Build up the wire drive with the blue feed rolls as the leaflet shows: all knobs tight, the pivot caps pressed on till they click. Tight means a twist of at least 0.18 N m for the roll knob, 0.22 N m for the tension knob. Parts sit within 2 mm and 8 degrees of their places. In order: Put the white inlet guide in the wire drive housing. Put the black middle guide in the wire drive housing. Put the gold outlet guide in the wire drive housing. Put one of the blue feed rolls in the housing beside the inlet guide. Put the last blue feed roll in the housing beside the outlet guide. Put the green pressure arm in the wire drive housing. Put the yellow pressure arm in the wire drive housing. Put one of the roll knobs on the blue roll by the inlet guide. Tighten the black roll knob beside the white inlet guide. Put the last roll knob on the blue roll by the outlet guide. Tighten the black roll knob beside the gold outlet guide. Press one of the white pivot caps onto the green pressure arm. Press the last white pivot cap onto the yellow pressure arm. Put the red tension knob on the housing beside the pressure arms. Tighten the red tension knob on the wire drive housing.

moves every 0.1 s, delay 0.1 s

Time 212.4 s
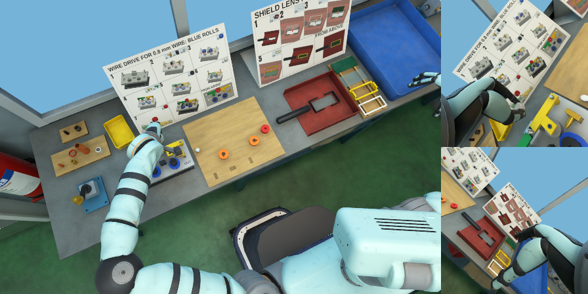C572 R632658339500600500458500591080t513490603i518589604m503589605e692662294 L444707326501600500523500403004t513473604i513450605m506462553e448644233

L454501468500488500500
L458503470499489500500
L470510479499491501500
L483517488500495501500
L493512495
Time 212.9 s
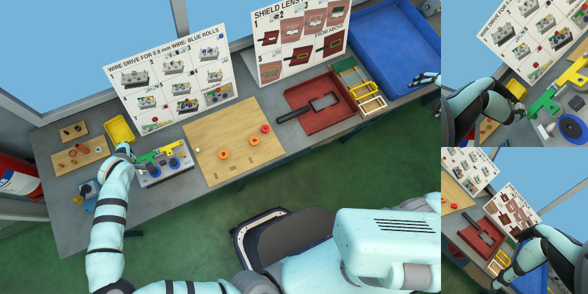C572 R631657339500600500458500591080t513490603i518589604m503589605e692662294 L423711312501600500542500409004t513473604i513450605m506462553e445647220

hold
hold
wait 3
L501498499
hold
hold
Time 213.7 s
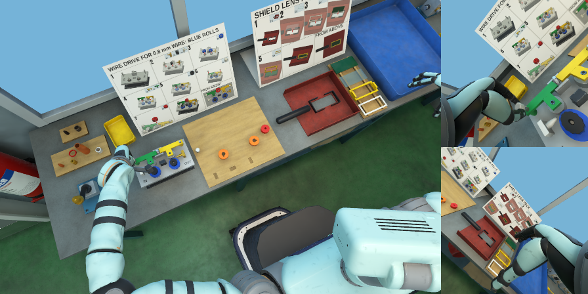C572 R631658339500600500458500591080t513490603i518589604m503589605e692662294 L422713311500600500542500409004t513473604i513450605m506462553e444648220

L502500501
L502501501
L501502500
L501504500
L501504499
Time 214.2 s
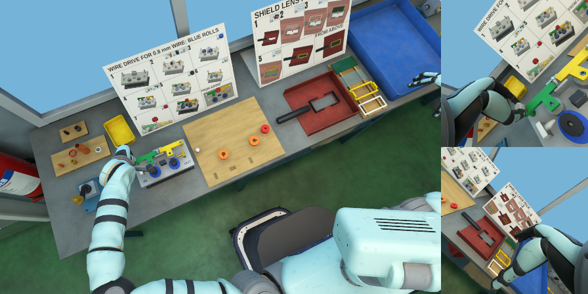C572 R631658339500600500458500591080t513490603i518589604m503589605e692662294 L423714312500600500542500409004t513473604i513450605m506462553e444648220

L501504499
L500504499
L500504499499500500500
hold
hold
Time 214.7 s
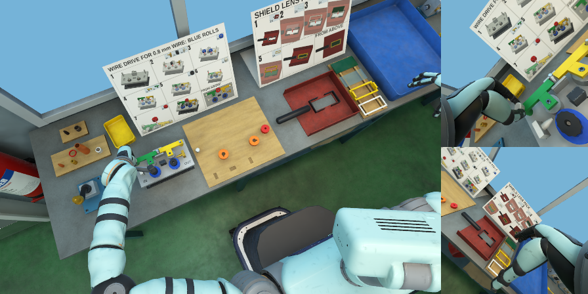C572 R631658339500600500458500591080t513490603i518589604m503589605e692662294 L423717312500600499542499409004t513473604i513450605m506462553e444649221

hold
Lt501491497i502509497
L501499499t502484495i503516494
L501501499t502480492i503520491
L501503499
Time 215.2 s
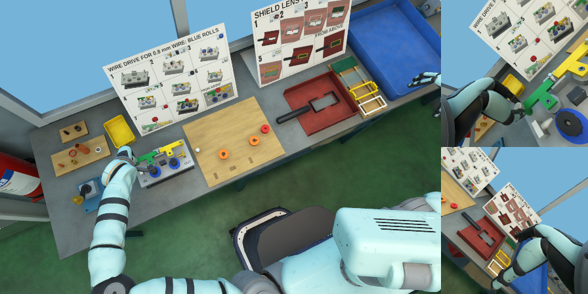C572 R631658339500600500458500591080t513490603i518589604m503589605e692662294 L423717312500600499542499409003t512472604i514451605m506462553e444649222

L501504499t504480492i502520491
L501505499
L500505499t509482493
hold
Lt510480493
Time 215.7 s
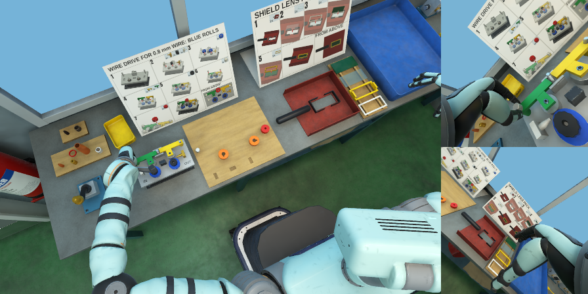C572 R632658339500600500458500591080t513490603i518589604m503589605e692662294 L423718312500600500542500409002t508472603i513451605m506462553e444649222

hold
hold
Lt509480492i503518492
hold
hold
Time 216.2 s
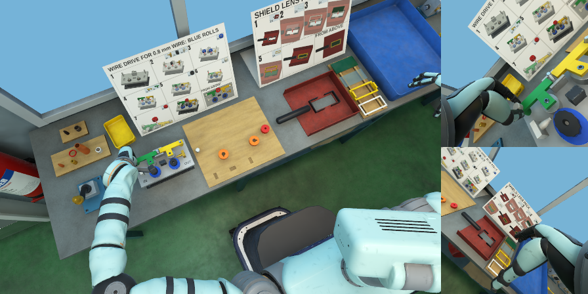C572 R632658339500600500458500591080t513490603i518589604m503589605e692662294 L423718311500600500542500409002t511472604i517451605m506462553e444649222

L500499500i498520491
hold
Lt507480492
Lt509480492i501516492
Li502515493
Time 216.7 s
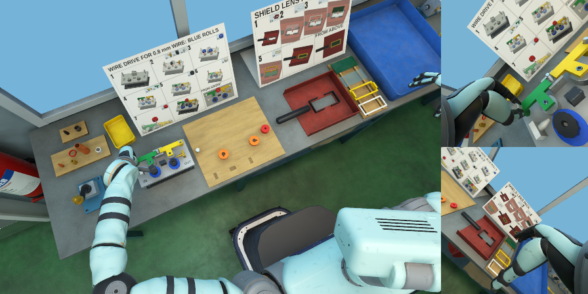C572 R632658339500600500458500591080t513490603i518589604m503589605e692662294 L423718312500600499542499409002t511472604i514454605m506462553e444649222

Lt508478491
L499499498t501482492i501516492
Lt495482493i498518491
hold
hold
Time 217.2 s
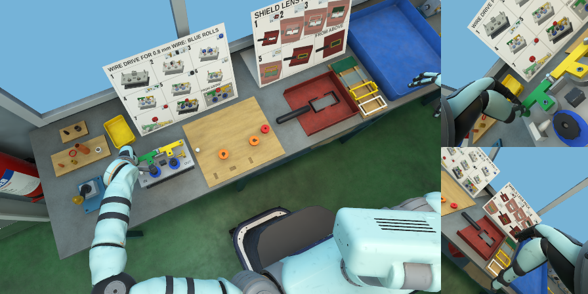C572 R632658339500600500458500591080t513490603i518589604m503589605e692662294 L424718312500600500542499409000t517469603i514455604m506462553e444649222

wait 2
Lt498483493i503517491
Lt497490497i501509496m500500502
Lt496501500i499497500m500501504
Lt496507501i499491501m500501508
Lt496508501i499490501
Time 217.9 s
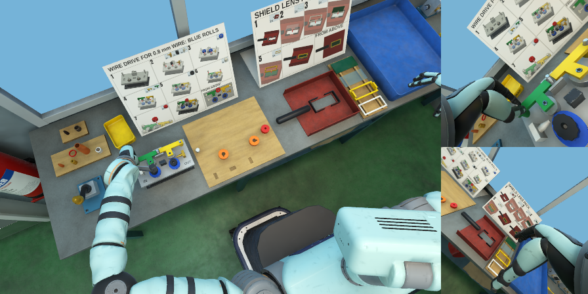C572 R632658339500600500458500591080t513490603i518589604m503589605e692662294 L424718312500600499542499409000t517469604i514454604m506463555e444649222

Lt495508501i499491501
Lt496505500i499496500
Lt499501500i500499500m500500502
L501495499i500501500
L501486499
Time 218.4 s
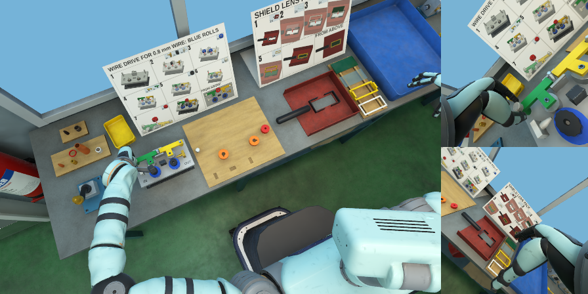C572 R631657339500600500458500591080t513490603i518589604m503589605e692662294 L423719312500600499542499409012t512478604i513444605m506464562e444649222

L505477499t501499500i500501500
L518472504501501500500
L533475509500503499500
L546485513500505500500
L554494516500506500500t500501500i500499500
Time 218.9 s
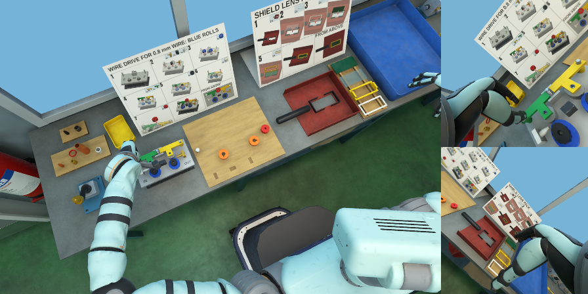C572 R631657339500600500458500591080t513490603i518589604m503589605e692662294 L430708314501600500540500409010t512477604i513444606m506464563e445646221

L557498517500505500500e507489522
L556500516500505500500e509488526
L555501516500506499500e509491528
L552507515501505499500e509495529
L542520511501504500500
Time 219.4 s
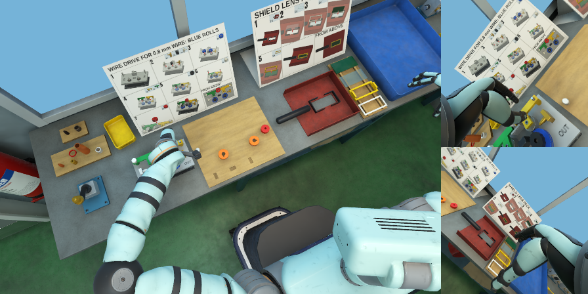C572 R632658339500600500458500591080t513490603i518589604m503589605e692662294 L460707323500600500531500405012t512478604i513444606m506464563e449641232

L529531507500503500500
L516538504500502499500
L506539500
L501531498
L500521498
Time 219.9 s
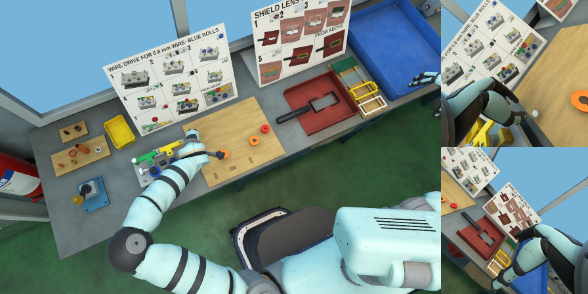C572 R632658339500600500458500591080t513490603i518589604m503589605e692662294 L475725328500600500526500404012t512478604i513444606m506464563e451646245

L500509498
L500501499
hold
hold
L499508499
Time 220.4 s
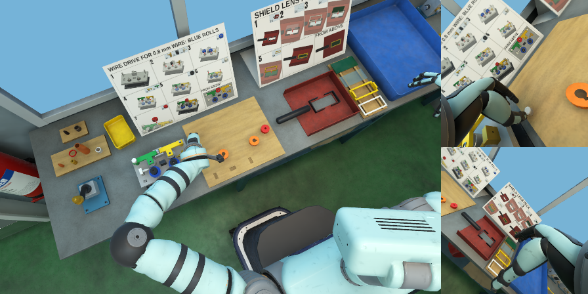C572 R632658339500600500458500591080t513490603i518589604m503589605e692662294 L475730327500600500526500404012t512478604i513444606m506464563e450650247

L499516499
L499518499
L500515499500501501500
L500508498
hold
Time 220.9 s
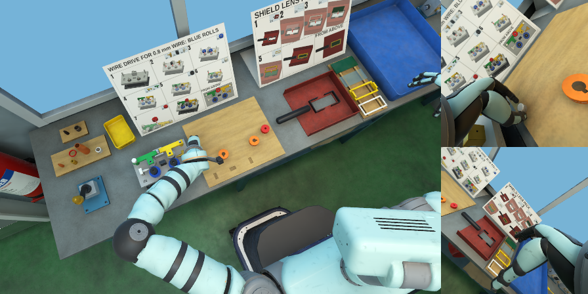C572 R632658339500600500458500591080t513490603i518589604m503589605e692662294 L474738328500600500526500403012t512478604i513444606m506464563e450655249

hold
L500499499t500497500i500504500
Lt500495500i500506500e502498503
Lt500495500i500506500
Lt500495500i500506500
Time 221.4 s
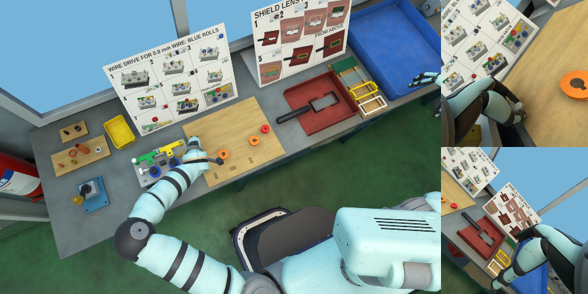C572 R632658339500600500458500591080t513490603i518589604m503589605e692662294 L474739328500600500525500403008t512476605i513446606m506464563e450655250

Lt500499499i500503499
Lt501495499i501506498m500500498
Lt501492497i501509496m500500497
Li501508497
Lt501491498m500500497
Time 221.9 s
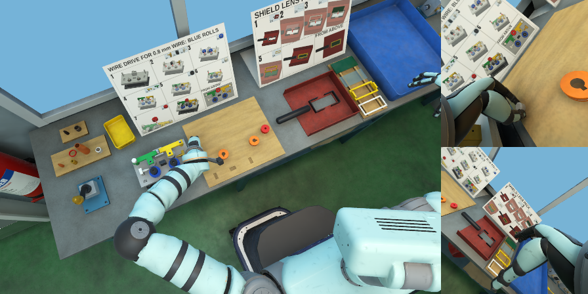C572 R632658339500600500458500591080t513490603i518589604m503589605e692662294 L474739328500600500525500403005t512474605i513450605m506463561e450655250

Lt501491498i501507498m500500497
hold
L500496499m500500497
L500486499
L500474498
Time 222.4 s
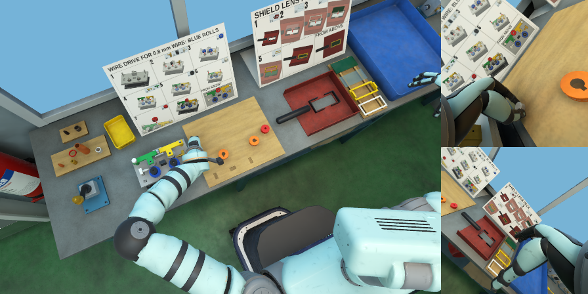C572 R632658339500600500458500591080t513490603i518589604m503589605e692662294 L474738328499600500525500403004t513473604i513450605m506463557e450654250

L500463498m500500498
L500456499
L498453499500499499500
L494454500500498499500m500499498e505477487
L479463501500492500500
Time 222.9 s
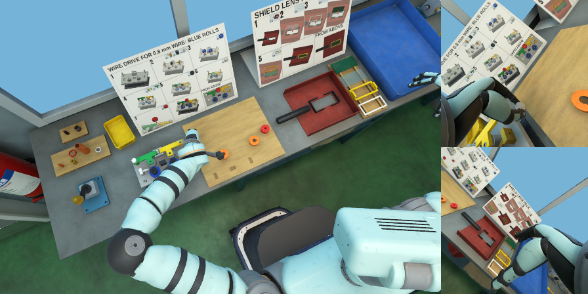C572 R632658339500600500458500591080t513490603i518589604m503589605e692662294 L474719327500600500526500403004t513473604i513450605m506463555e451644243

L465476502500487500500
L468497502500489500500
L479513501500493500500
L490512500500496500500
L497504499
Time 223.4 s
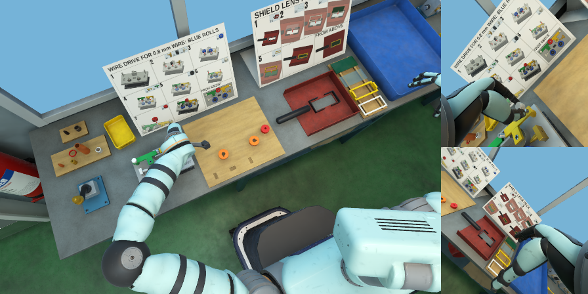C572 R632658339500600500458500591080t513490603i518589604m503589605e692662294 L461712329501600500541500409004t513473604i513450605m506462553e451641240

hold
hold
L500499499
L500501500500500501500
L500503499
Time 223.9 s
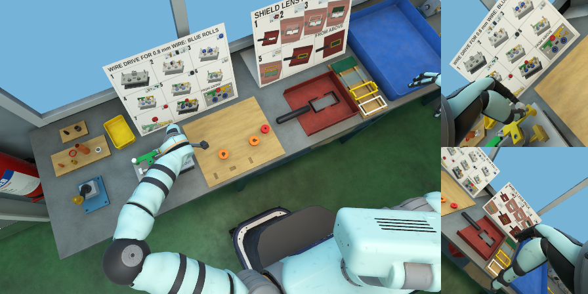C572 R632658339500600500458500591080t513490603i518589604m503589605e692662294 L460713329500600500542500409004t513473604i513450605m506462553e451642240

L501504499
L500504499
L500503498
L500504498
L500504499
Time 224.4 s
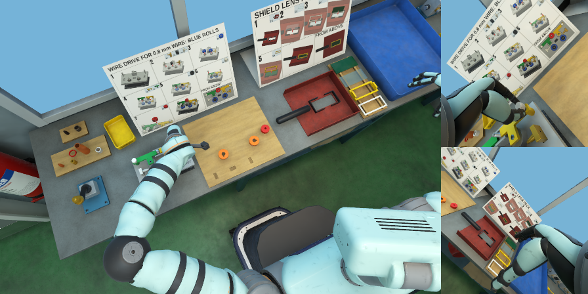C572 R632658339500600500458500591080t513490603i518589604m503589605e692662294 L460716329500600500542500409004t513473604i513450605m506462553e451643241

L500502499
hold
hold
Lt502490497i502510497
Lt502483494i503517494m500500501
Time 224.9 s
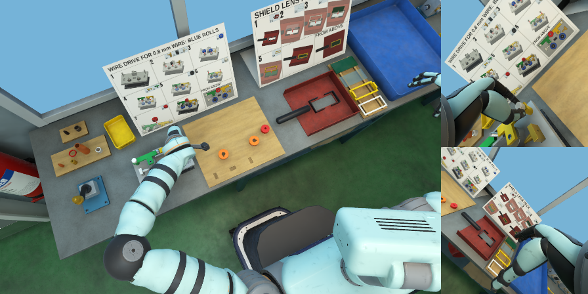C572 R632658339500600500458500591080t513490603i518589604m503589605e692662294 L460717329500600500542500409004t512473604i513450605m506462553e451643242

L500501499t503479492i504521491
L500503499m499500500
L500504499t503479492i504521491
L500505499m500500499
L500505499
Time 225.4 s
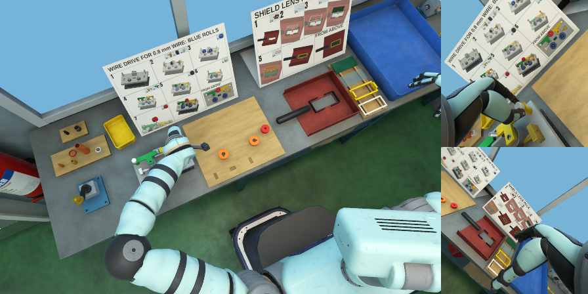C572 R632658339500600500458500591080t513490603i518589604m503589605e692662294 L460718329499600500543501409003t512472604i513451605m505462553e450644242

hold
hold
hold
L499499499500500500500
hold
L500500499
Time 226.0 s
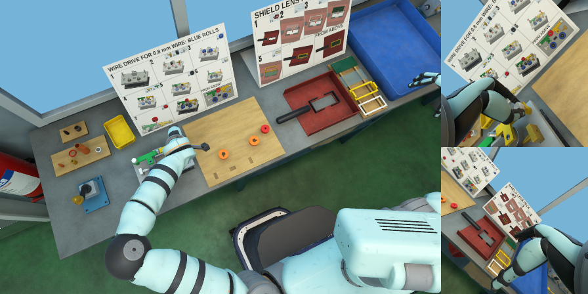C572 R632658339500600500458500591080t513490603i518589604m503589605e692662294 L460718329499600500543501410003t512472604i513451605m506462553e450644242

hold
L500499499
hold
hold
hold
L500499499
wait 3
Lt503482493i503516493
Lt501493498i501506498
Lt500501500i500499500
Lt500501500i500499500
Lt500502500i500499500
Lt500502500i499498500
Lt500503500i499497500
Li500497500
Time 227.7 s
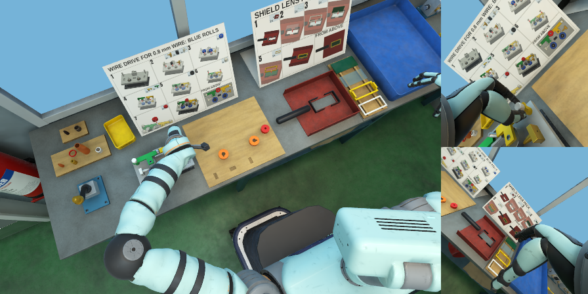C572 R632658339500600500458500591080t513490603i518589604m503589605e692662294 L460718329499600500543500410008t512476604i513448606m506462553e450644242

Lt501501500i500497500m500501502
Lm500500504
L500497499t500499500m500501507
L500490498t500499500
L502481498499500499500m499499503
